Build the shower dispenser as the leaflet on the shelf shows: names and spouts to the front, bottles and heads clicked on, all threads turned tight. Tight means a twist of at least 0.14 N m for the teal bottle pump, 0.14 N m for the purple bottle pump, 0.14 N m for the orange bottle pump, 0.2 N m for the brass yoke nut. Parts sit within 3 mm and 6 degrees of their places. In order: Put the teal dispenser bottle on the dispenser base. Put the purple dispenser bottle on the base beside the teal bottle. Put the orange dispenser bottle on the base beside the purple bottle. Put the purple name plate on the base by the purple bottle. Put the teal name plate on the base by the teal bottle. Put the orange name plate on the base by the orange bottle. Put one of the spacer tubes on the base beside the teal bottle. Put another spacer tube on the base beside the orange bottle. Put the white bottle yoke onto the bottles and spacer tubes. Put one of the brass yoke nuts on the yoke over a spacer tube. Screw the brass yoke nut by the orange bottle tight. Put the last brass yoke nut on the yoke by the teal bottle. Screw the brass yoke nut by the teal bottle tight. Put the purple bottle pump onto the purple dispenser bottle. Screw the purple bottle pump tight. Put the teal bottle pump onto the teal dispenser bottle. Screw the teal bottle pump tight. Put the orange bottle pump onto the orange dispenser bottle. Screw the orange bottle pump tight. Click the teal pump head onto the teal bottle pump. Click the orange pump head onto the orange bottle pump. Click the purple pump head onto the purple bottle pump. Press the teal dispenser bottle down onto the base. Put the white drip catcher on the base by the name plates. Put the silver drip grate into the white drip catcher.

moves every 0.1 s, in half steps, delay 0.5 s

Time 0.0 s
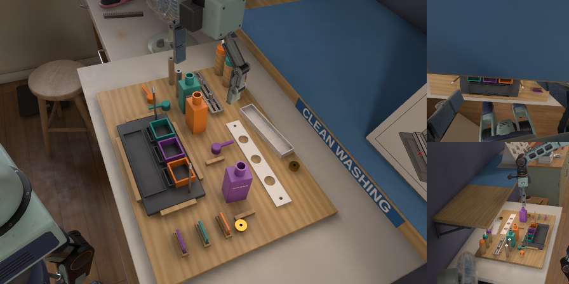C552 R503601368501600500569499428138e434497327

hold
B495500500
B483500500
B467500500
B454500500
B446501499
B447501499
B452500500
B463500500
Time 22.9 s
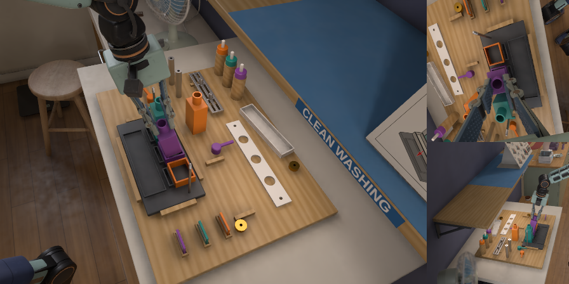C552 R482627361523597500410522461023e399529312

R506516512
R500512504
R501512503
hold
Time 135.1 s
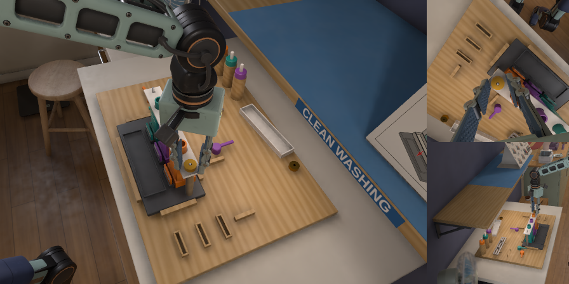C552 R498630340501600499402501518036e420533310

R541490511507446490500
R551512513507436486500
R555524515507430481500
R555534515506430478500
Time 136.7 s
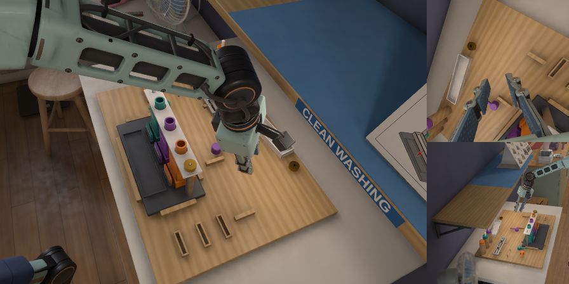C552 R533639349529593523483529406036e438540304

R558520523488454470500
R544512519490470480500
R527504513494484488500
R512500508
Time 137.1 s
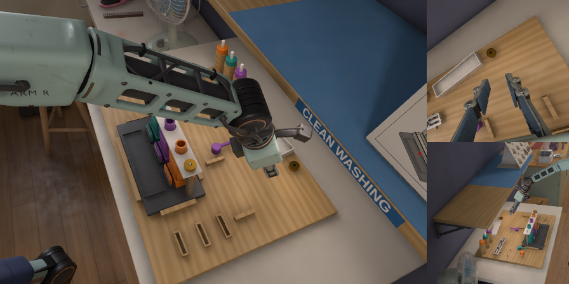C552 R546646353539587531535517408036e449547300

hold
hold
R500502500
R505508503
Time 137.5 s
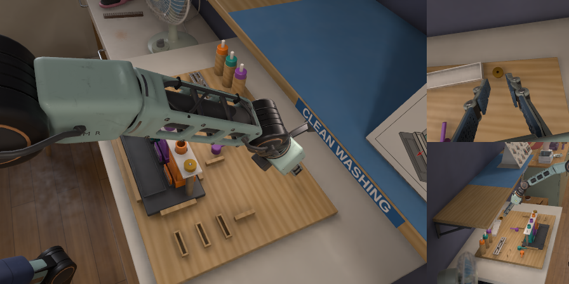C552 R557650357544583535562500422036e456554298

R510518507
R515526511
R516530514
R516526514
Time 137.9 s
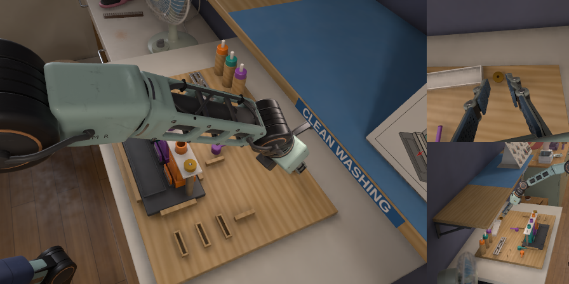C552 R558650357545582536563499423036e456554298

R511522510
hold
R502504501
hold
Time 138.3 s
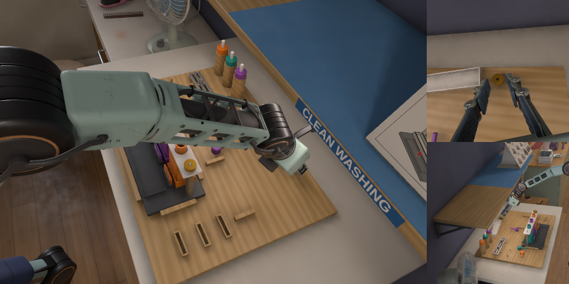C552 R561655360544582536563500423036e460558300

hold
R500500500501500498481
hold
hold
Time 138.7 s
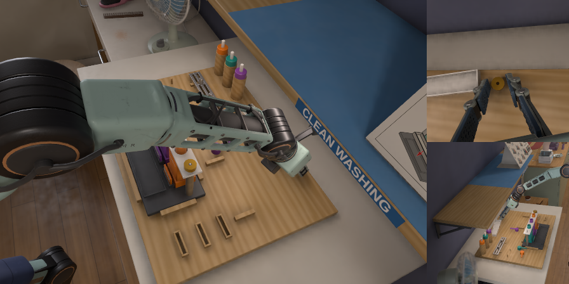C552 R563658361545582536563499423036e461561302

hold
hold
hold
R500498500
R498488499
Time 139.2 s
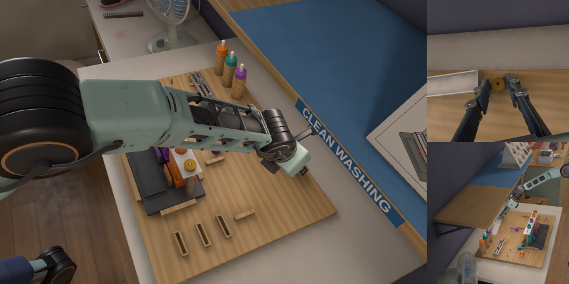C552 R563658361545581536563499423026e461561301

R492474498
R468462498499496502500
R441456499499492502500
R416448505500480500500
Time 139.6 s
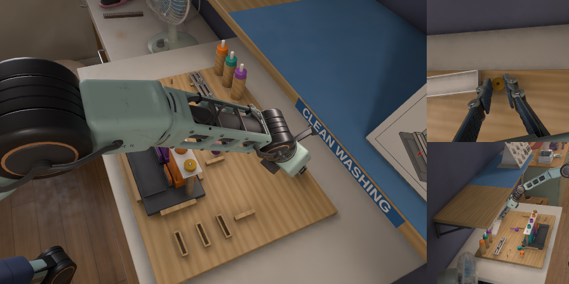C552 R563658361545582536563499423025e461561301

R400444515500468500500
R392442522499460502500
R391444528499454502500
R394444532499448502500
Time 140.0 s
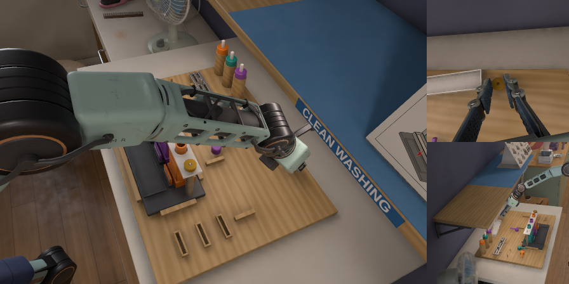C552 R558652361544582537565499424025e456554299

R393446534501446503500
R393448538501444503500
R391450544501444503500
R391456548501444503500
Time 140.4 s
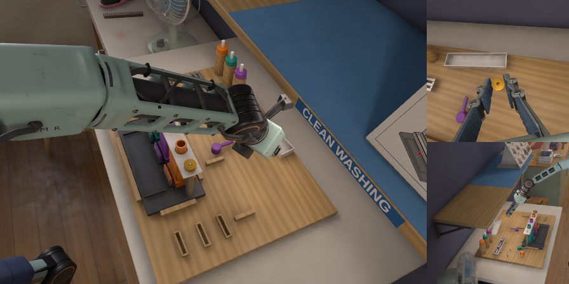C552 R536640364535582546581498441025e445542289

R391462553501444503500
R391472557500444500500
R396486561500446500500
R405500561501454503500e527518517
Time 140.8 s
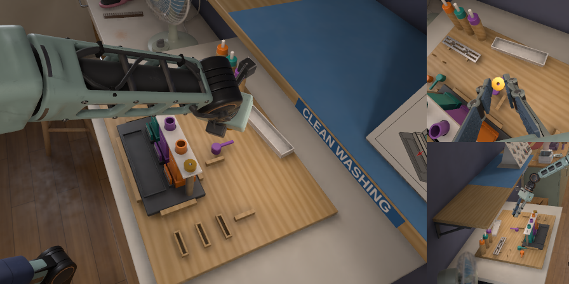C552 R510628373511582555598498482025e439538282

R422510552501466503500
R445512536502476501500
R466510521500486500500
R484506510
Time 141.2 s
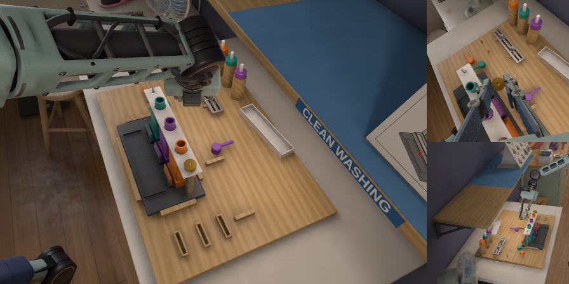C552 R487622385489583555597498523025e439538284

hold
hold
hold
R500502500
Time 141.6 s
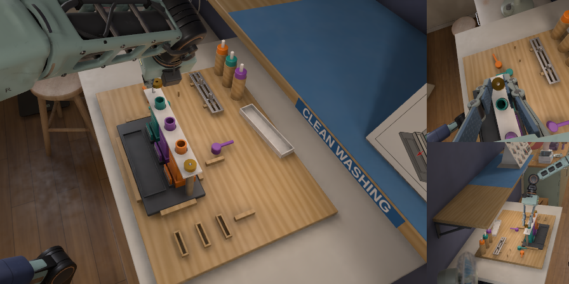C552 R474624393478583551591499541025e443541288

R502506501502500501500
R502510501
R500512500
R500512500
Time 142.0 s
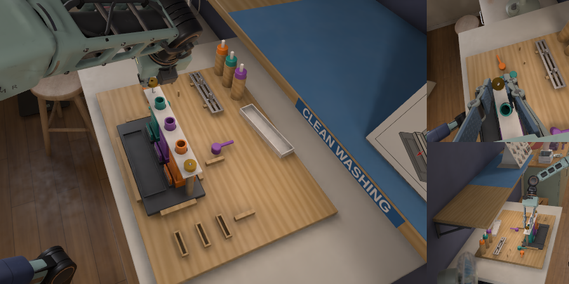C552 R474625394477583551591499541025e443541288

R500512500
R500512500
R500510500
R500510500
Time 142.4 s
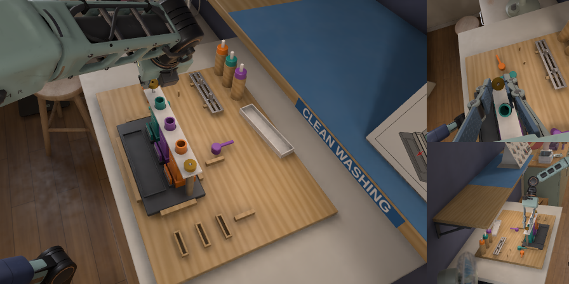C552 R474627394477582552591499541025e445542288

hold
R500500500
hold
hold
